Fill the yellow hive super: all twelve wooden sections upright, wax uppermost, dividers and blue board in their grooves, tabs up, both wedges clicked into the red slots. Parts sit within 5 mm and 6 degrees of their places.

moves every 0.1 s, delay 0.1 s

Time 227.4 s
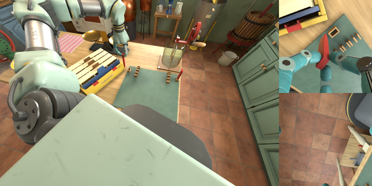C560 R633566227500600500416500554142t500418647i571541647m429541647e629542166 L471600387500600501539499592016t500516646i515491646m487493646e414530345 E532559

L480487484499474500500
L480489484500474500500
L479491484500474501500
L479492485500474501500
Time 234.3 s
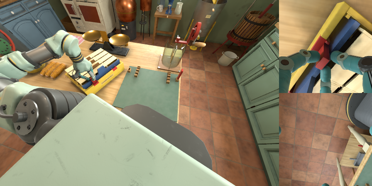C560 R633566228500600500416500554142t500418647i571541647m429541647e630542167 L420619350499600502409500458024t500520646i518490646m483491646e372562299 E532559

Lt500501500i501500500
Lm499499500
L500497500
L500494500500501500500m499499501
L501489499499503500500
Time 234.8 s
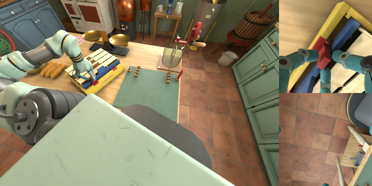C560 R633566228500600500416500554142t500418647i571541647m429541647e630542167 L420618350499600502409499458026t500521646i518490646m482489646e372562299 E532559

L501486498499505499500
L502485498499506499500
L501487498499505499500
hold
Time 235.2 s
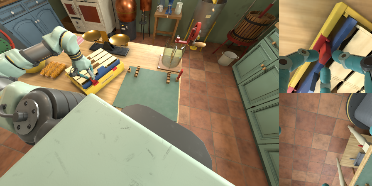C560 R633566228500600500416500554142t500418647i571541647m429541647e630542167 L421614350500600501407500463026t500521646i518490646m481489647e372561299 E532559

hold
L500497499
hold
hold
hold
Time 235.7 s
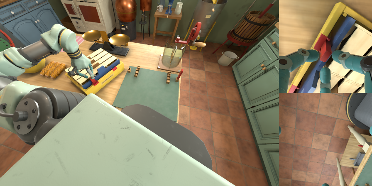C560 R633566228500600500416500554142t500418647i571541647m429541647e630542167 L421613350500600500407500464026t500521646i518490646m481489647e372560300 E532559

Lt500496500i496502500m505503500
hold
Lt500496500i496502500m505503500
Lt500496500i496502500m505503499
Lt500496500i496502500m505503500
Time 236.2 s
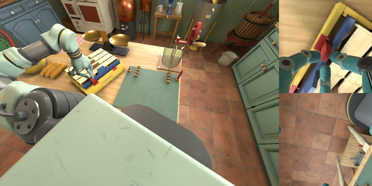C560 R633566228500600500416500554142t500418647i571541647m429541647e630542167 L421613350500600500407500464016t500516646i514492647m487492647e372560300 E532559

Lt500496500i496502500m505503500
Lt500496500i496502500m504503500
Lt500496500i496503500m505503500
Lt500496500i496503500m505503500
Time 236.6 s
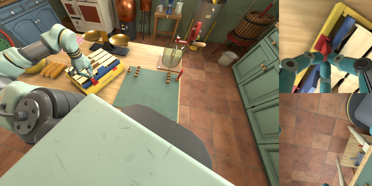C560 R633566228500600500416500554142t500418647i571541647m429541647e630542167 L421613350500600500407500464003t500510646i509495647m493496647e372560300 E532559

Lt500496500i495503500
L499502499t500495500i495502500
L499505499t500496500i497501499m503501499
L499507499t500496498i494503496m507504496
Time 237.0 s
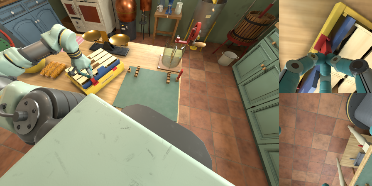C560 R633566228500600500416500554142t500418647i571541647m429541647e630542167 L421614350500600500407500464000t500508648i507496648m493496648e372560299 E532559

L498508500t500495497i493504496
L498508500
L498510500m506504497
Lt500488494i484509490m516510490
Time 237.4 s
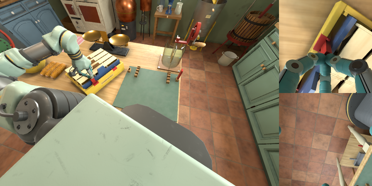C560 R633566228500600500416500554142t500418647i571541647m429541647e629542167 L421615351500600501407500464000t500508647i507496647m495497647e372561300 E532559

Lt500481489i475514482m525515482
Lt500478486i471516477m529517477
L497509498
L497510499
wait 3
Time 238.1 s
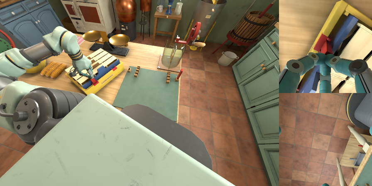C560 R633566228500600500416500554142t500418647i571541647m429541647e629542168 L421615351500600501407500464000t500507646i507497647m496498646e372560301 E532559

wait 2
L496504498t500482489i475513481m524514481
L496498498t500497495i490504491m508505492
L497489498t500513499i509494498m489494499
L500480499499501500500t500518500i516490499m482490500
L513479500500507500500t500516502i515490502
